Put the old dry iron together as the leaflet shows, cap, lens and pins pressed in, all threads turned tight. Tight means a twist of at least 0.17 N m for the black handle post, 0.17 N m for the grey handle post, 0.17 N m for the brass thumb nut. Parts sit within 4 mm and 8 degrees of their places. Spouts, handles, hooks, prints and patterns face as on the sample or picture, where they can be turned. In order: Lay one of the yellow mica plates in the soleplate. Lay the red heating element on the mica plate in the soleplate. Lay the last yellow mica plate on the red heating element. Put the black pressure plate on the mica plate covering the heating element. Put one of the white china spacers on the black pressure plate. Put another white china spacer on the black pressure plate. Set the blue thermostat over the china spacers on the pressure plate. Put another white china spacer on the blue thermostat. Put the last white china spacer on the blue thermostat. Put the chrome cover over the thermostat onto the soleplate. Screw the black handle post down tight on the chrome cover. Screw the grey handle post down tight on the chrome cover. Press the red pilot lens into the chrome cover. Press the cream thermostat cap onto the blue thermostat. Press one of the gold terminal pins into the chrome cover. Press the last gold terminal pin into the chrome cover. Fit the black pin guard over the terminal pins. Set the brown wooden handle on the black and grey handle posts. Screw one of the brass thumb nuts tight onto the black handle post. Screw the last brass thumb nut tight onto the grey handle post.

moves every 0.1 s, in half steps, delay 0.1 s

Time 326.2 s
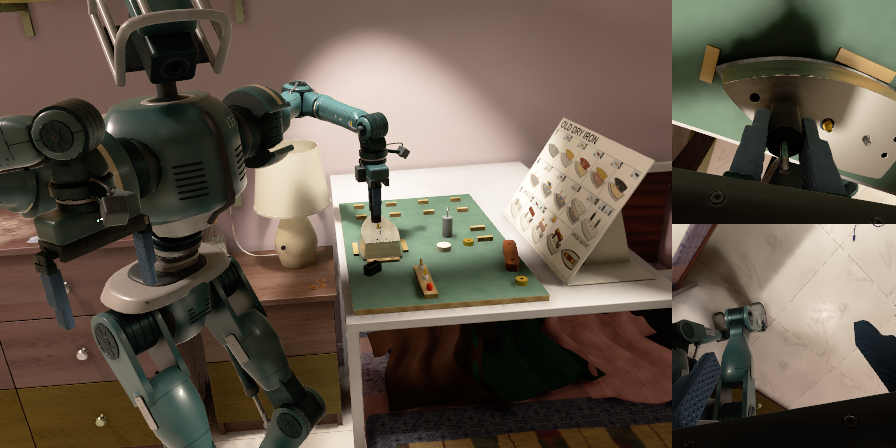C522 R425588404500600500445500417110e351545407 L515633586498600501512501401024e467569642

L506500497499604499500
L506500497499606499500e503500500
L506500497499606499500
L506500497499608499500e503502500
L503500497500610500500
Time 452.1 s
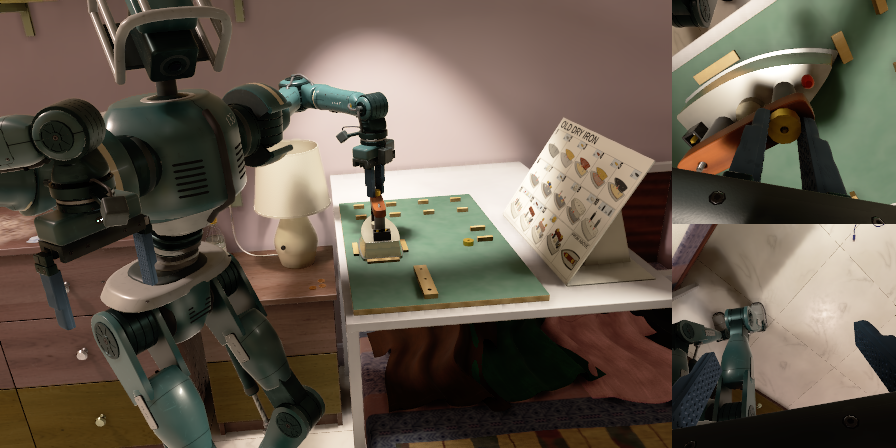C522 R425589404500600500445500417110e351545407 L516622586499600501566500575025e467565642

hold
L500502500500502500510
L500502500500500500507
hold
hold
L500502500500494500500
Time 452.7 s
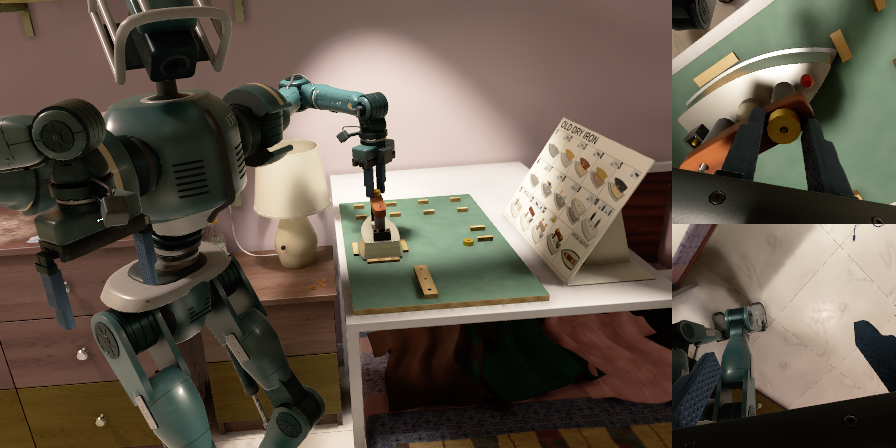C522 R425589404500600500445500417110e351545407 L516622586499600501567500574031e467565642

L500502500500460500500
L500502500500422500500e501502499
L500502500500404500500
L501502499500400500500
L503502500500400500500e499498501
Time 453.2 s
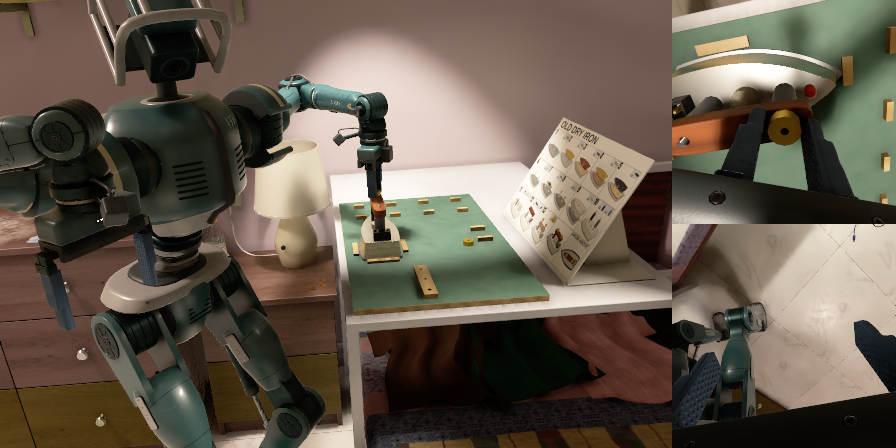C522 R425589404500600500445500417110e351545407 L516622586499600501527500596031e467565642

L501502501500402500500
L499502501500402500500
L499502499500400500500e497498503
L500502500500400500500
L500502500500402500500e499500501
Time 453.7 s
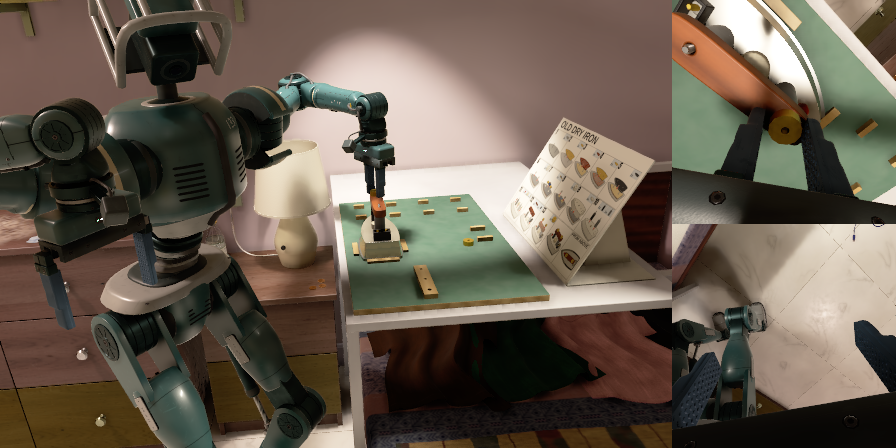C522 R425588404500600500445500417110e351545407 L516622586499600501439499579031e467564642

L500502500500402500500
L501502501500400500500e500502500
L501502501500400500500
L501502501500400500500
L500502503500402500500e497500500
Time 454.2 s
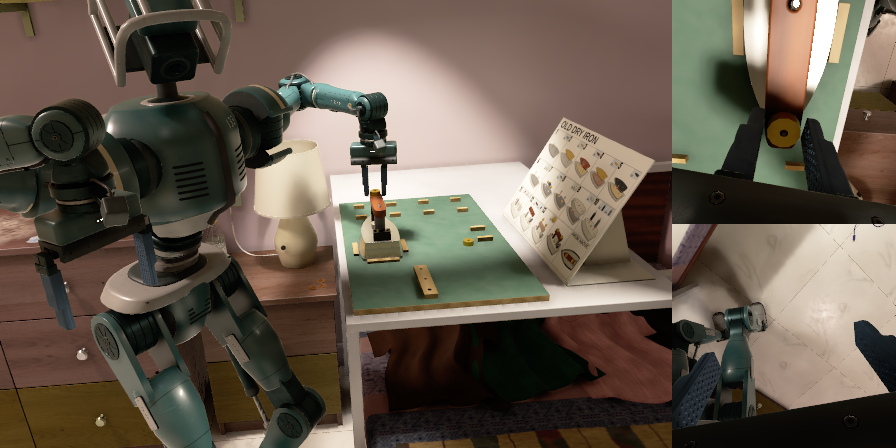C522 R425589404500600500445500417110e351545407 L516622585499600501400499500031e467564642

L501500501500408500500
L501498499500440500500
L504498493499474499490
L507498487497492497490
L508498486496496496490
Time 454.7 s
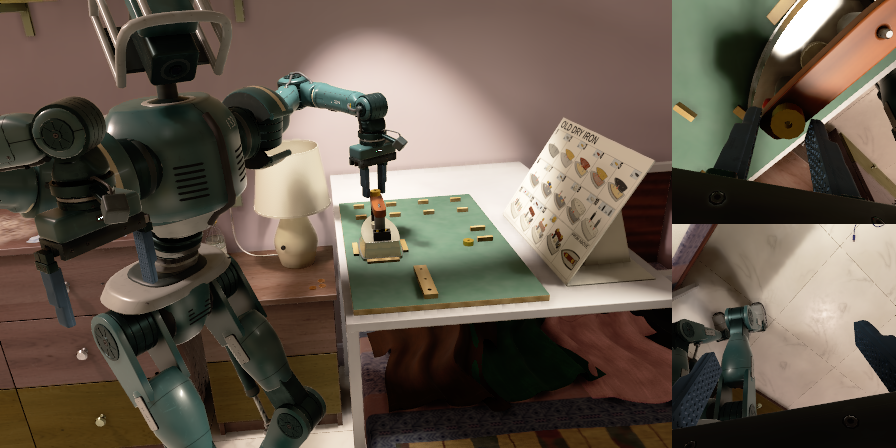C522 R425588405500600500445500417110e351545407 L515622587498600503418499443037e466563642

hold
L508498486
hold
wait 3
L509498484494528497500
L509498484494562497500e501506501
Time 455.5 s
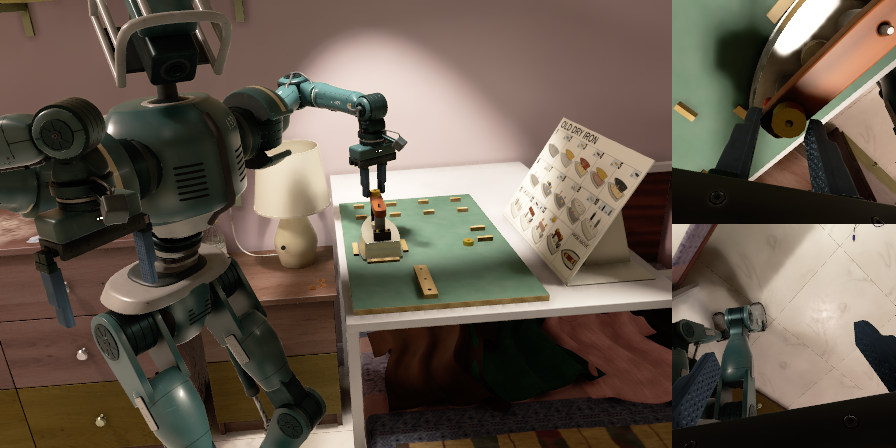C522 R425588405500600500445500417110e351545407 L515622588498600503417500444036e466563642

L508498483494578497490e501508501
L505498486494580497490e500506500
L504498490496580499490e497504503
L501498493497576500490e497502503
L500498494497554500490
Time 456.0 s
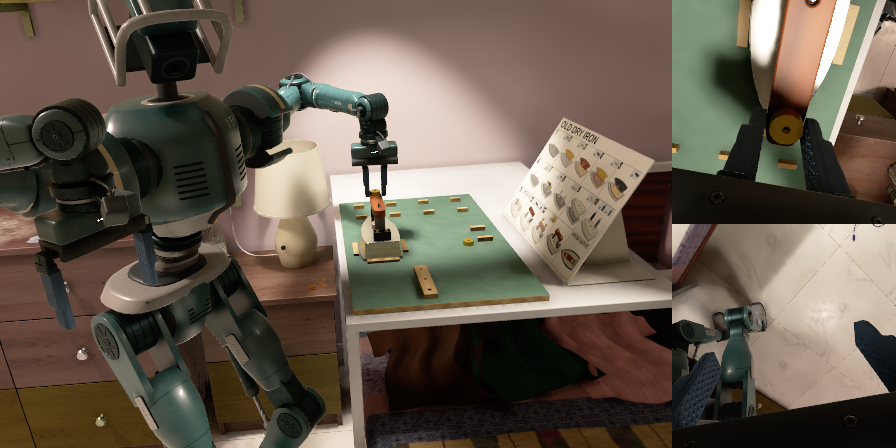C522 R425588404500600500445500417110e351545407 L516622586499600502400499506030e467564641

L497498492497528500490
L497498489497514500490
L497498489497512500490
hold
hold
L497498489496512502510
